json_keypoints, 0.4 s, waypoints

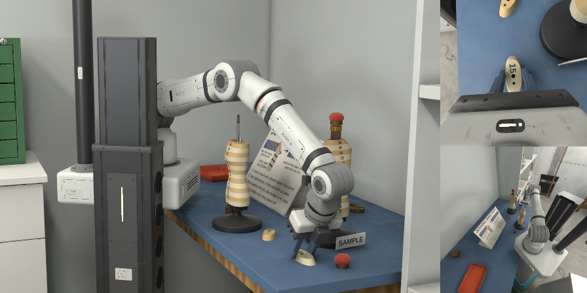R -305 -470 18, 44 29 -85, 54 -84 0, 37. Base. Camera -1707 -550 495, 97 19 -17, 19 -98 1
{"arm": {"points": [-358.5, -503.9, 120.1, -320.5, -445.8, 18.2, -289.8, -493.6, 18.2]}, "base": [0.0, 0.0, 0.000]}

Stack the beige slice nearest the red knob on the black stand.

{"arm": {"points": [-353.9, -497.1, 141.8, -312.6, -444.1, 39.7, -287.6, -483.2, 40.0]}, "base": [-0.1, -0.1, 0.000]}
